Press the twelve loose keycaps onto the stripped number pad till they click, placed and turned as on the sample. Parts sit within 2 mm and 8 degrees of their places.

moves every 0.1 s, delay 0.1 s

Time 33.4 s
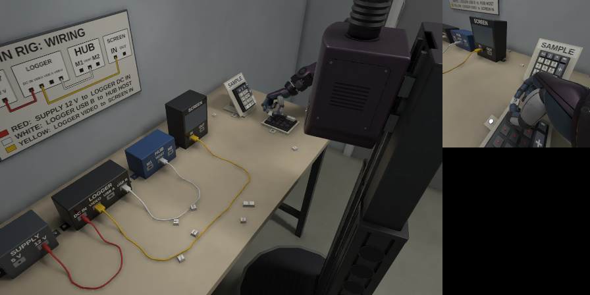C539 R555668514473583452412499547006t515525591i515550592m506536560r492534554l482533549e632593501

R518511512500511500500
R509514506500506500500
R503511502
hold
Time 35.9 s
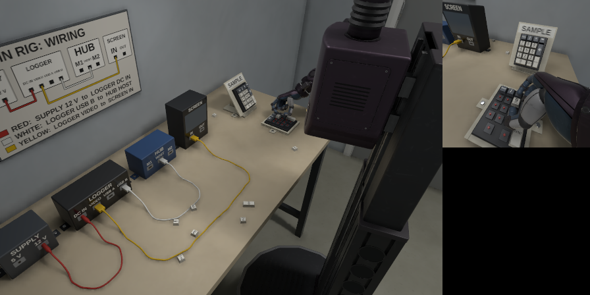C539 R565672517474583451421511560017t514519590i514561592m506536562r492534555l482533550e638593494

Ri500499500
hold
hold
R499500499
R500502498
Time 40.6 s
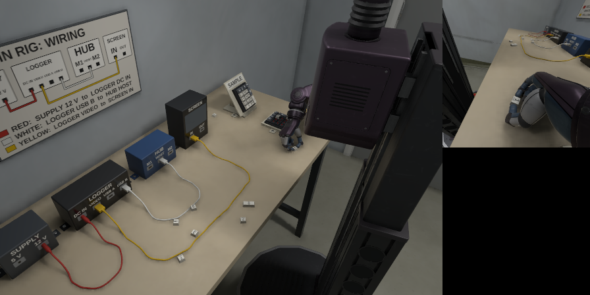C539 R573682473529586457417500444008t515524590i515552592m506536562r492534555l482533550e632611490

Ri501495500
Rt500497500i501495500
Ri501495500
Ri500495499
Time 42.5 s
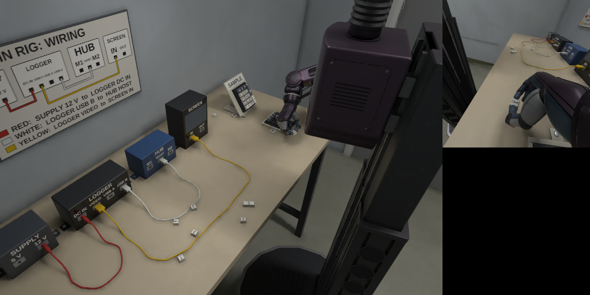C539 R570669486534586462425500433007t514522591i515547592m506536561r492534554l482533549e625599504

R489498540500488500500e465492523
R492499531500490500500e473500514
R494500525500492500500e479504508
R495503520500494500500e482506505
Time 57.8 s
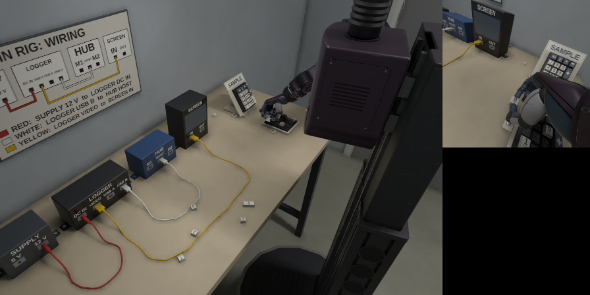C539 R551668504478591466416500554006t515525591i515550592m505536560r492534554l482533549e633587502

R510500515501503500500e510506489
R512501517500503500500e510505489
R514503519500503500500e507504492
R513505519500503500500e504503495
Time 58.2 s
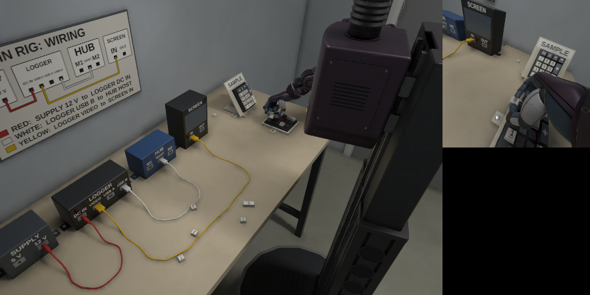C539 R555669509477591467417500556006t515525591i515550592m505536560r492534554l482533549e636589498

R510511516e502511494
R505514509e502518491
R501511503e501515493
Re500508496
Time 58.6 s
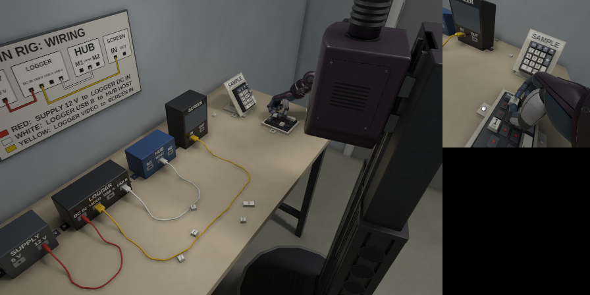C539 R559672515476591467419500559006t515525591i515550592m505536560r492534554l482533549e638593495

hold
hold
hold
hold
hold
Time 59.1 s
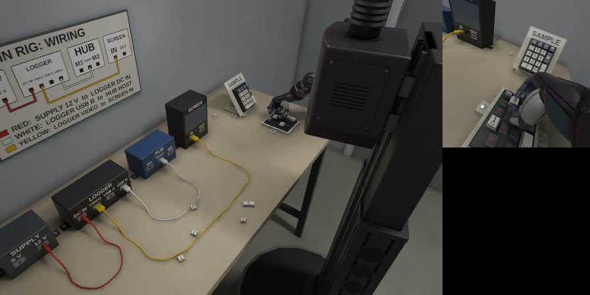C539 R559673516476591467419500559006t515525591i515550592m505536560r492534554l482533549e638595495

R498499498
hold
hold
hold
R500501500500502500500e501504497
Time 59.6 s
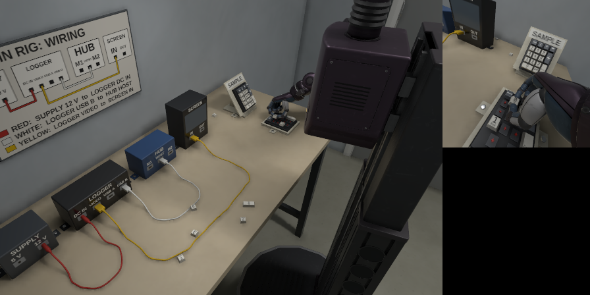C539 R559673515476591467419500558006t515525591i515550592m505536560r492534554l482533549e638594495

R501502501500503500500e503506494
R501503500e503509492
R500502500e502509493
R500502499e501507495
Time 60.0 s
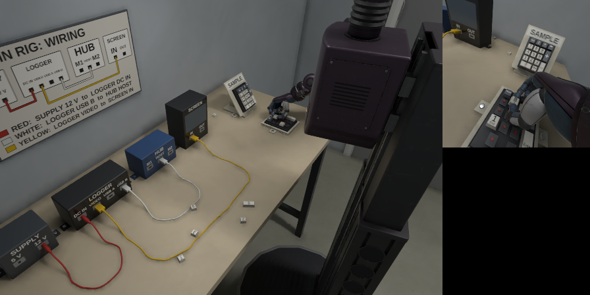C539 R560674516475591468420500561006t515525591i515550592m505536560r492534554l482533549e638596493

Re501503498
hold
Rt500499500i500501500
Rt500496501i500503500
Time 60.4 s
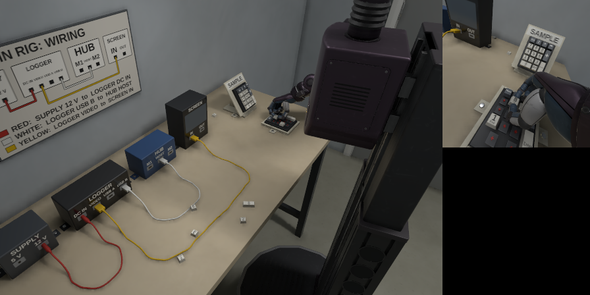C539 R560674516475591468420500561006t515524591i515550592m505536560r492534554l482533549e639598492

Rt499494500i499506500
Rt499494500i498510500m500500501r500500501l500500501
Rt499498499i498510500m500500502
Ri499509501r500500501
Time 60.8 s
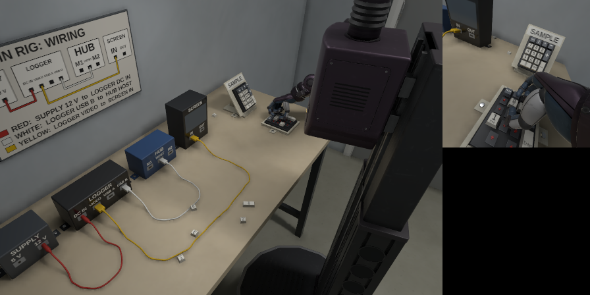C539 R560675516475591468420500561017t514518591i514558591m505536561r492534554l482533549e639598492

R498499499i499506501r500500501
R500495498499500498500t500501500e501498499
R501491497498500496500e503496498
R503492495496501495500i500498500e503497498
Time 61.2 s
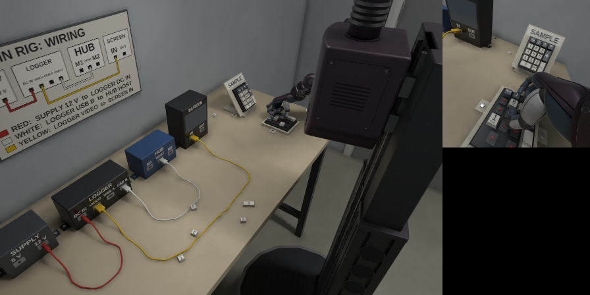C539 R560673516476591467420501561018t514519590i513564592m505536562r492534555l482533550e639597492

R505496494495501494500i500496500e502498499
R506499494495500493500e501499500
R505499495496500494500i500497500
R502499496497500496500
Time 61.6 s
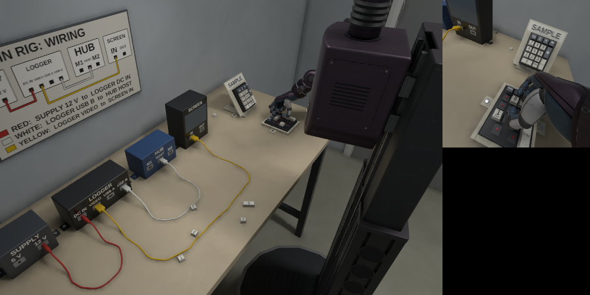C539 R563672513484591461421512561016t514519590i514560592m505536562r492534555l482533550e640596491

Ri500499500
hold
R499500499
hold
R500502498e502505495
R503504496e503509491
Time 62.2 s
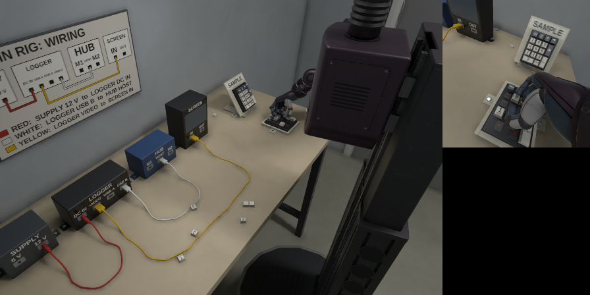C539 R564672513486591460422514560016t514520590i514559592m505536562r492534555l482533550e640596491

R503507495e503512489
R502508495e501512491
R500509496e500512492
R500511495e499514491
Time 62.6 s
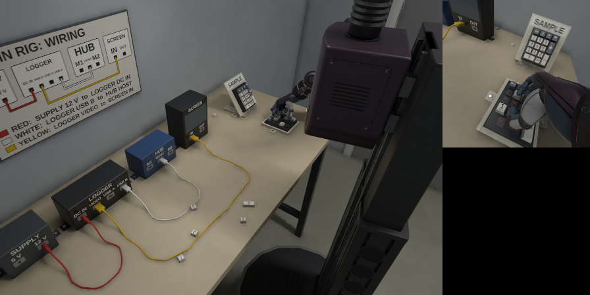C539 R564674512485591461422513561015t514520590i514559590m505536562r492534555l482533550e641601487

R500512495e498513493
hold
Ri499502505
Ri499503506
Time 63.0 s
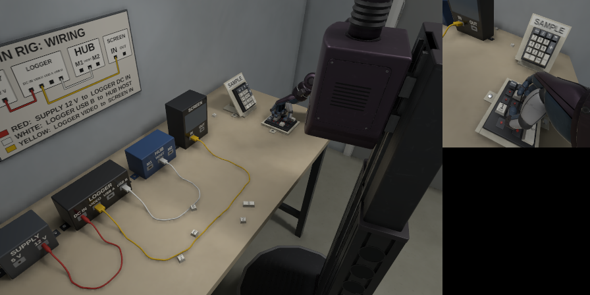C539 R564675512484591462422512561015t514520590i515557588m505536562r492534555l482533550e641603485

Ri498504506
R502507494498499499500i498505507
R500497492499499504500e505508486
R497486487500497509500i498506507e509517471
R486482475500492510500e506520471
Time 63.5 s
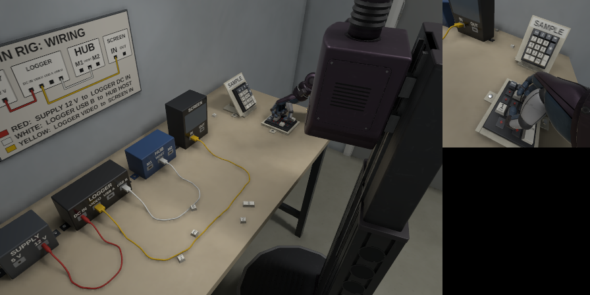C539 R564674511480590462421509560016t514520590i514560593m505536562r492534555l482533550e643606480

R475482463501486509500i500501500
R468490454500482505500i501497497
R466496452499481502500i501497496
R465499451498480500500
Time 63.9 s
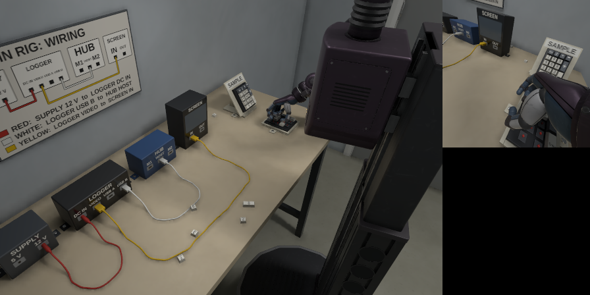C539 R557668499478589459412500548017t514519590i513562594m505536562r492534555l482533550e643610476

R465500450499480500500i500499499
R465500450499480500500
R466500450499481500500e470517517
R466500451499481500500
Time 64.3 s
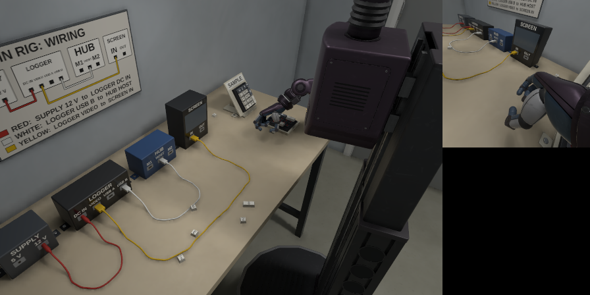C539 R544668480489588454403500523016t514520590i514559592m505536562r492534555l482533550e635615482

R466501451499481500500
R465501450499480500500
R466500449499480500500
R466500450499481500500
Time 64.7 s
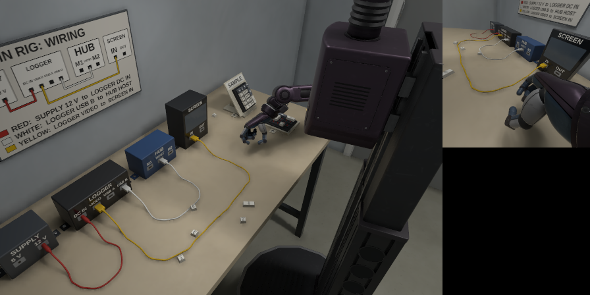C539 R531668461501588452400500497016t514520590i514559592m505536562r492534555l482533550e620624486

R466500450499481500500e447529488
R465500450499481500500e443527484
R465500449499480500500e442523482
R465500449499480499500e439516483
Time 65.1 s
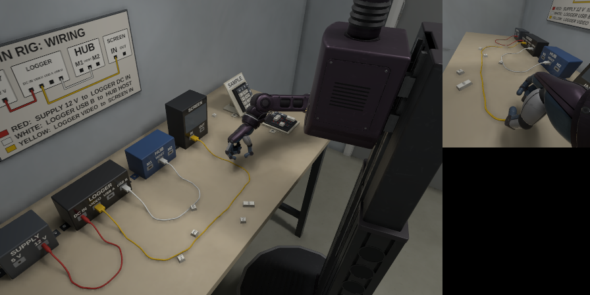C539 R519669442514587453404500472016t514520590i514559592m505536562r492534555l482533550e600635483

R466500450499481499500e437508488
R467500450499481500500e437500490
R467500450499481500500e435495489
R466500449499481500500e434491483
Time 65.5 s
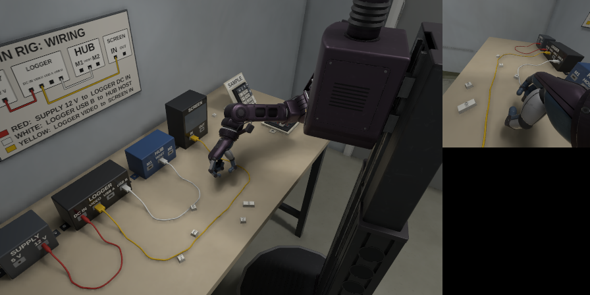C539 R506669422527586457415500447016t514520590i514559592m505536562r492534555l482533550e575639477

R466500450499481500500e436489475
R467500449499481500500e436482471
R467500449499481500500e435474468
R467501450500482500500e438470459
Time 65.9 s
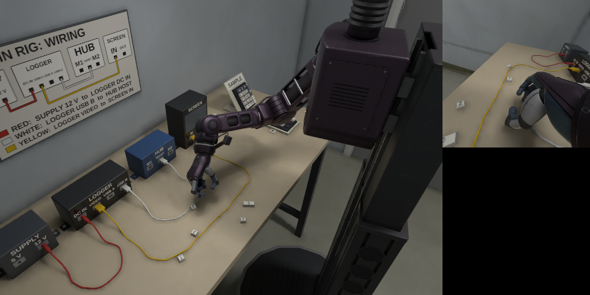C539 R494669403538585465432500427016t514520590i514559592m505536562r492534555l482533550e550635469

R469502452500483500500e444467451
R478505459500486500500e458471453
R488509471500491500500e473478464
R499512484500496500500e488489481
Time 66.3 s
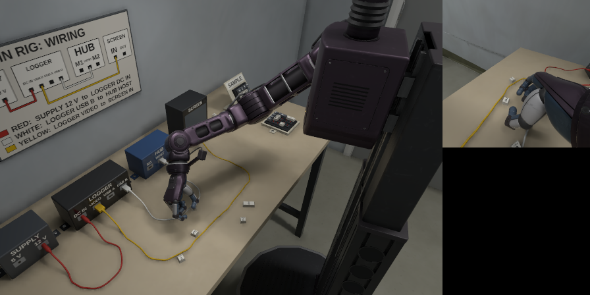C539 R482670384547585475452500412016t514520590i514559592m505536562r492534555l482533550e526621448

R505514492e497497493
R510518494500500501500e502502499
R512522494e504505498
R512521494e504505497
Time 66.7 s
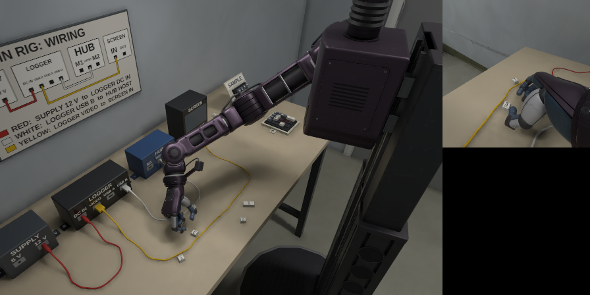C539 R484676380547585476455500411016t514520590i514559592m505536562r492534555l482533550e526621446

R509516495e503504497
R506508497
hold
R501501500
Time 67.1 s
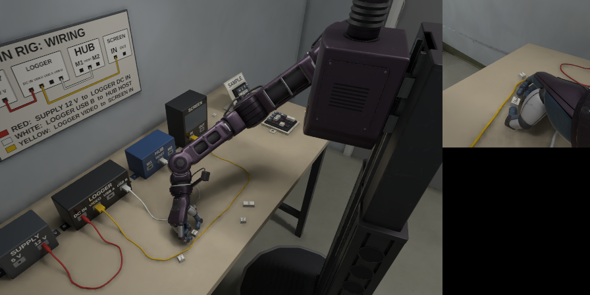C539 R487682379547585476454500411016t514520590i514559592m505536562r492534555l482533550e527622445

hold
hold
R499499500
R499499500500501500500t501504500i501495500
R499499500
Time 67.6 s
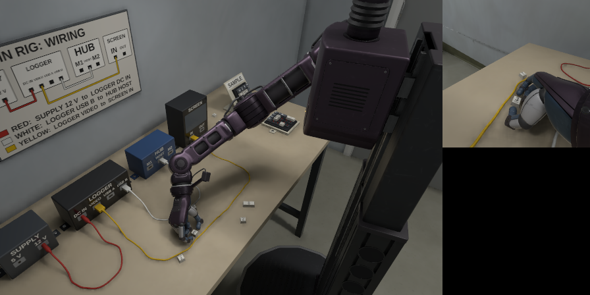C539 R487682379547585476454500411016t514520590i514559592m505536562r492534555l482533550e527622445

Rt501504500i501495500
Ri500495500
Rt500502500i500495500
Rt500502500i500495500
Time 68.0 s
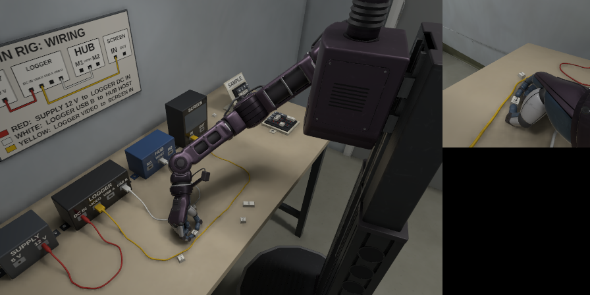C539 R487682379547585476454500411008t515524590i515552592m505536562r492534555l482533550e527622445

Rt500503500i501495500
Rt500499500i500499500
Rt500500499i500499499r500500499
Rm500500499l500500499
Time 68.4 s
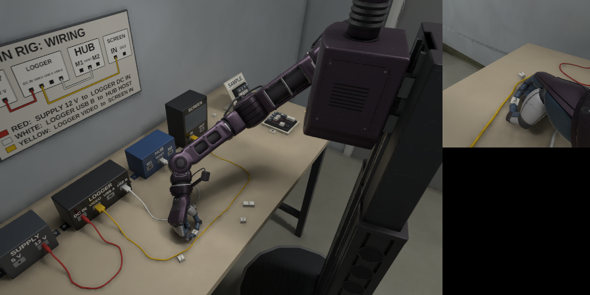C539 R487682379547585476454500411006t515525591i515550593m505536562r492534555l482533550e527622445

Rt500502499i500498499
hold
Rt500501500m500500499
Rr500500499
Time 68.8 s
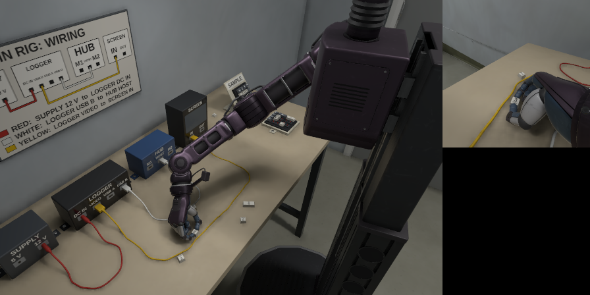C539 R487682379547585476454500411006t515525591i515550592m505536561r492534554l482533549e527622445

hold
hold
R502500500
hold
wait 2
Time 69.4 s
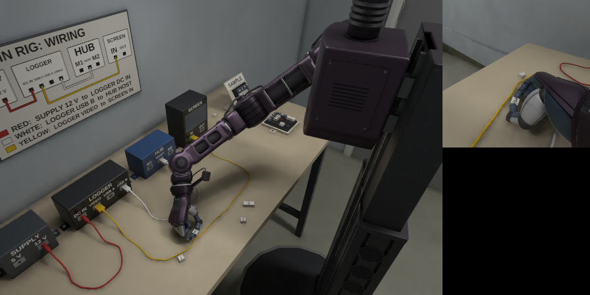C539 R487682379547585476454500411006t515525591i515550592m505536560r492534553l482533549e527622446

Re498497501
Re494493502
R500500499e491490504
Re490488504
Re490488504
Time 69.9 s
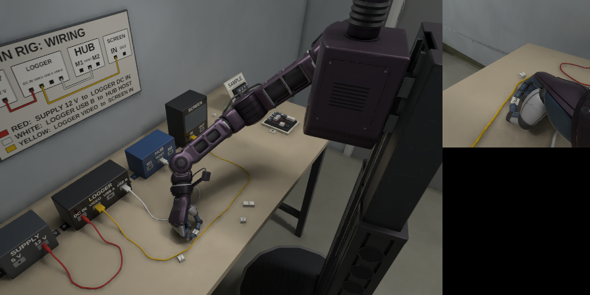C539 R487682379547585476454500411006t515525591i515550592m505536560r492534553l482533549e525620447

R500499500e491487504
R501488500e493489511
R502475501e496491520
R506469509500503500500e502494535
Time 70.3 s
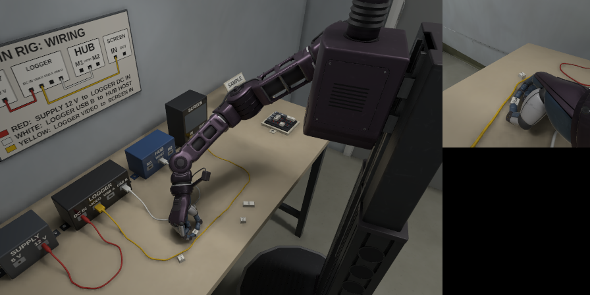C539 R487679379546585476454500411006t515525591i515550592m505536560r492534553l482533549e521614451

R511470518500507500500e506494546
R519480530500511500500
R525490540500514500500
R530497547499517500500
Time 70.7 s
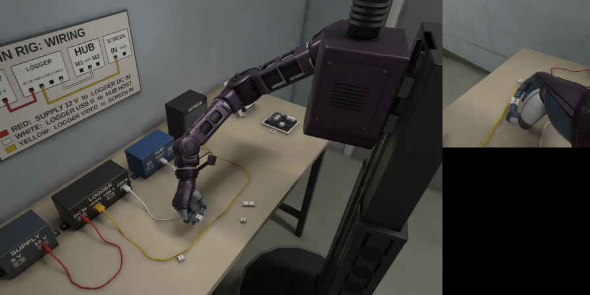C539 R491670385544586473447500415006t515525591i515550592m505536560r492534553l482533549e524612466

R533499550499518500500
R535499550499518499500
R535499551500519499500
R534499550500519499500
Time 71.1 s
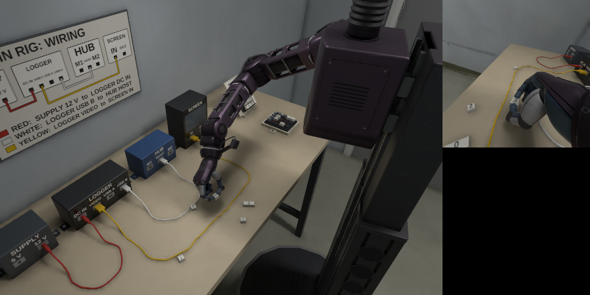C539 R504669407535585461426500433006t515525591i515550592m505536560r492534553l482533549e541609495

R534499551500519499500
R534500550500519499500
R534501551500519500500
R534500551500519500500
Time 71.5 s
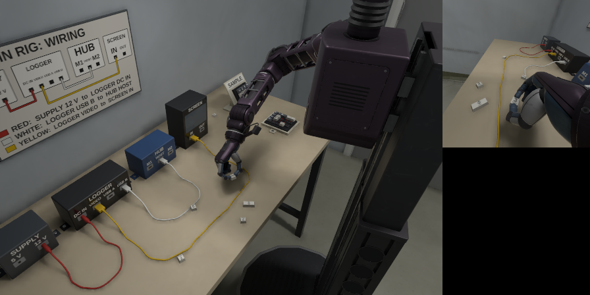C539 R517669427524585454411500454006t515525591i515550592m505536560r492534553l482533549e568608509

R533500550500518500500
R533500550500518500500
R533500550500519500500
R533500551500519499500
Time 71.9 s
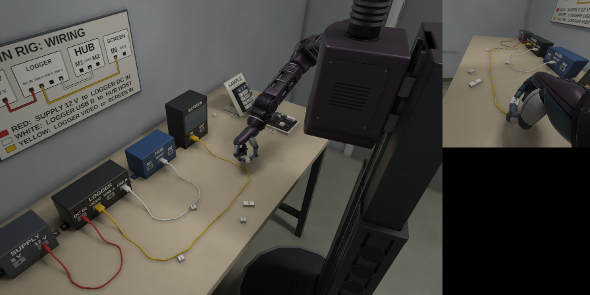C539 R529669447511585449403499477006t515525591i515550592m505536560r492534553l482533549e592599515

R532500549500518499500
R528500543500516500500
R523500534500513500500
R518501526500510500500
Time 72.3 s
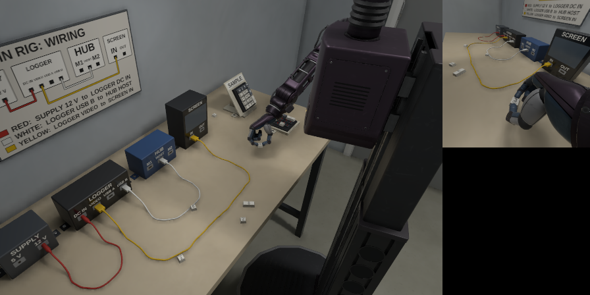C539 R540668465499585447400500501006t515525591i515550592m505536560r492534553l482533549e608589515

R514501520500508500500
R511501517500507500500
R510500515500506499500
R509500515500506500500
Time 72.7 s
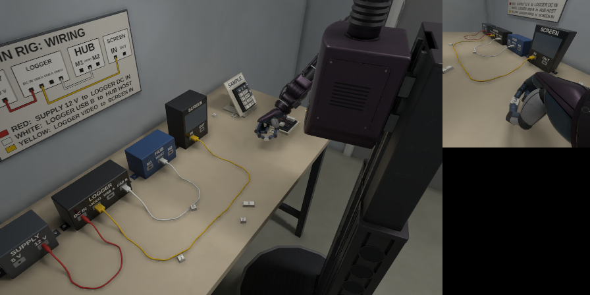C539 R546669473494585447401500511006t515525591i515550592m505536560r492534553l482533549e615585513

R510500516501506500500
R511500517501507500500
R511500517500507500500
R509500514500506500500
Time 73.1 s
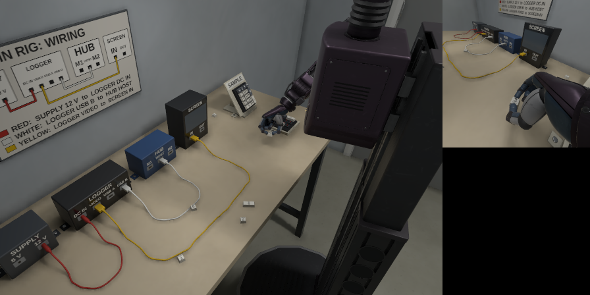C539 R550668480489585449402500520006t515525591i515550592m505536560r492534553l482533549e621583511

R506500510
R503499506500502500500e511501494
R503500504500502500500e514505491
R503500504e515508489
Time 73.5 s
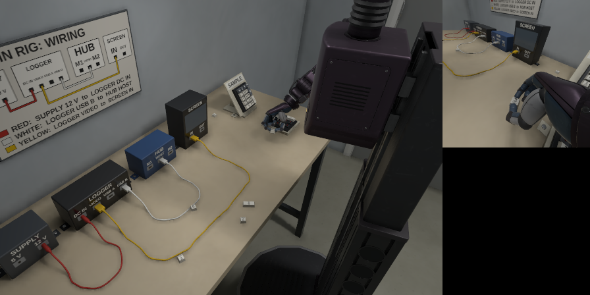C539 R552668483487585449403500524006t515525591i515550592m505536560r492534553l482533549e623582510

R503500505500502499500e513507490
R502500504500502499500e510505492
R502500503e509506492
R502500502500502500500
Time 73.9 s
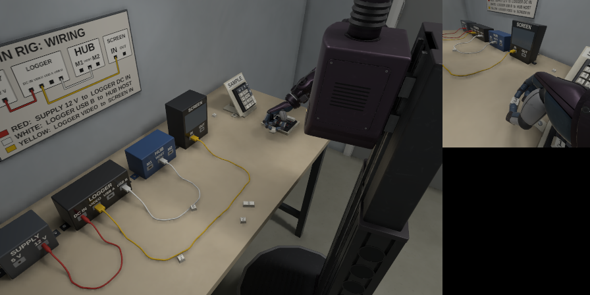C539 R553668485486585449404500527006t515525591i515550592m505536560r492534553l482533549e629585506

R501500503
R502500503
R501500503501501500500e508504493
R502499505500502500500e512508488
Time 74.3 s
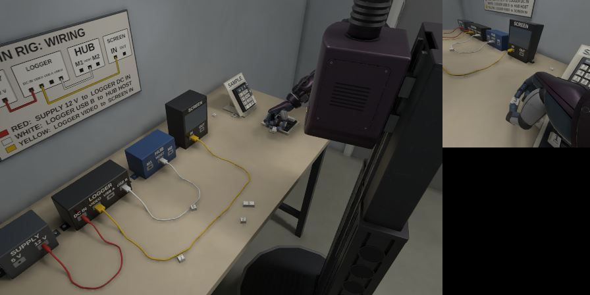C539 R554668487485585449404500528006t515525591i515550592m505536560r492534553l482533549e631586504

R505499509500504500500e517512482
R512500519500508500500e523513475
R519500529500512500500e527515468
R526500539500515500500e527516464
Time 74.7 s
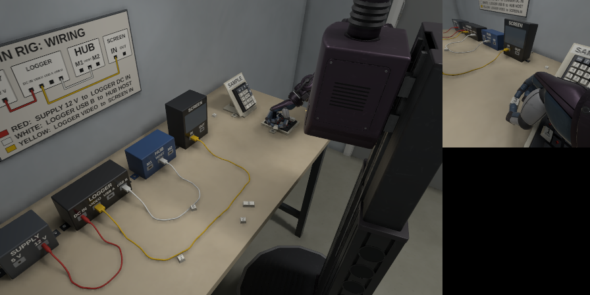C539 R556668491482585450406500533006t515525591i515550592m505536560r492534553l482533549e636590498

R530500546500517500500e522514467
R528502543500516500500e513512476
R522505535500513499500e507510484
R514510523501509499500e501512491
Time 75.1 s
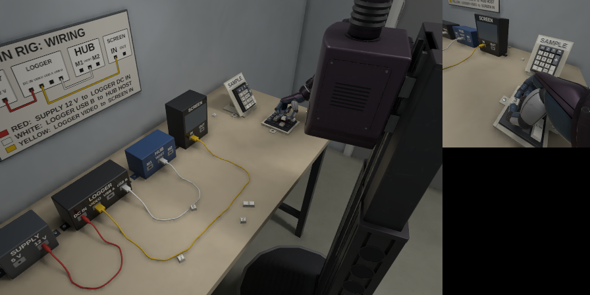C539 R567668507472585455415500552006t515525591i515550592m505536560r492534553l482533549e645595486

R506514513501505500500
R502512505
R500506501500501500500
hold
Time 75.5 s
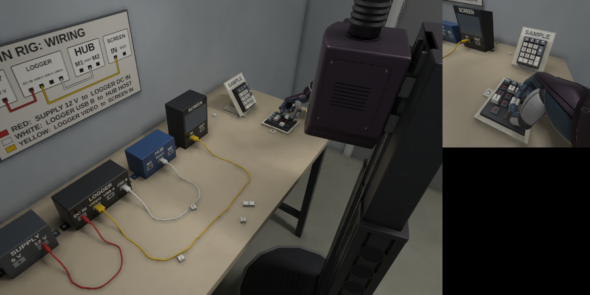C539 R571673514468585458419500559006t515525591i515550592m505536560r492534553l482533549e645600483

hold
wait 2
R498499499
R497499500
hold
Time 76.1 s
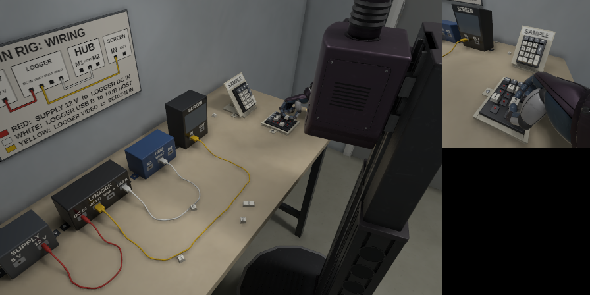C539 R571673514468585458420500560006t515525591i515550592m505536560r492534553l482533549e644600483

hold
hold
R498503498
R497506497500501499500
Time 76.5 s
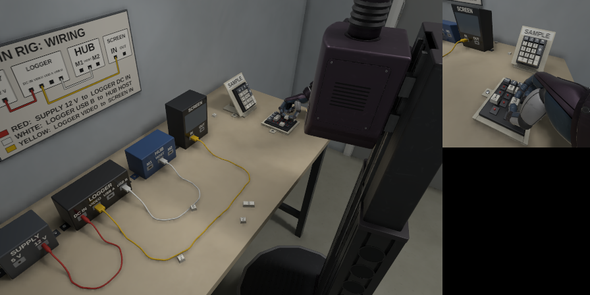C539 R570673514468585458420500559006t515525591i515550592m505536560r492534553l482533549e644600483

R498508497
R498506498
hold
hold
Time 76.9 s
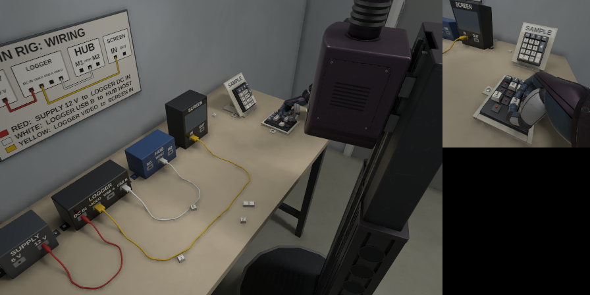C539 R570676513469585458420500560006t515525591i515550592m505536560r492534553l482533549e644601484

R499501500500500500500i500499500
Rt500499500i500501500
Rt500496500i500504500
Rt499494501i499506500
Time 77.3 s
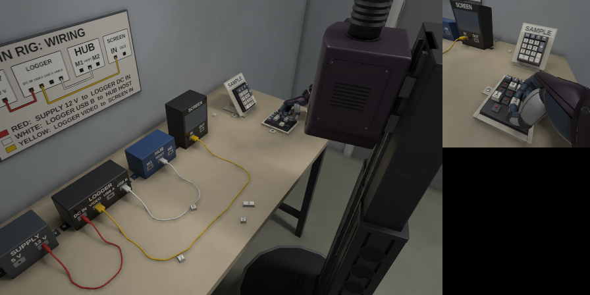C539 R570676513468585458420500560006t515524591i515550592m505536560r492534553l482533549e644601483

Rt499493501i498511500m500500501r500500501l500500501
Rt499493501i498513500
Ri498514501m500500502r500500502
Rt498494500i498513501
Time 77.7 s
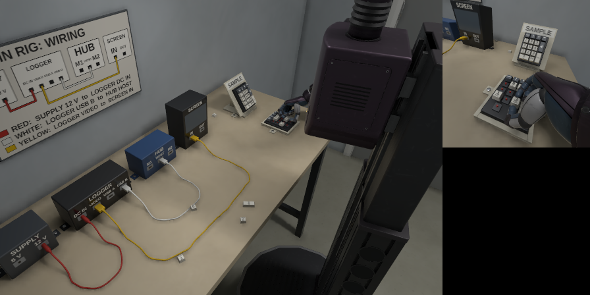C539 R570676513468585458420500560015t515518591i515555590m505536561r492534555l482533550e644601483

R497502501i498512502
R497501501t499499500
R499494499499500499500t499501500
R500488498498500498500t500503500
